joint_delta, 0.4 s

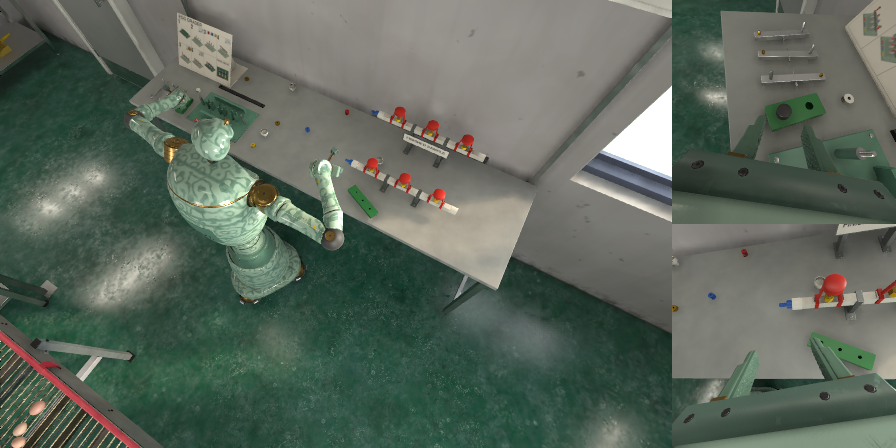R joints 102 98 -82 143 -126 80 16, 389 -350 1106, 60 10 -79, 17 -99 0, 72. L joints 63 86 -78 86 -156 69 70, 426 713 940, 26 63 -73, 92 -39 0, 50. Torso joints 343. Base. Camera -371 -851 2437, 35 23 -91, 51 -86 -2

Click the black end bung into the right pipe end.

R500501500500500500500500 L481457496404528432499500 B500500500
